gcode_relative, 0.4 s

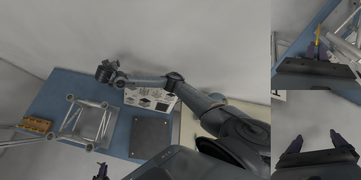R 618 -74 1095, 69 -29 -67, 25 96 -16, 94. L 102 261 870, 56 -20 -80, 82 -2 58, 17. Base. Camera 209 -27 1613, 32 -18 -93, -49 -87 0

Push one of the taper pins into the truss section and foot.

T2 G91 G1 X-1.7 Y-56.7 Z-26.9 A14.4 B3.2 C-6.1 S10.0
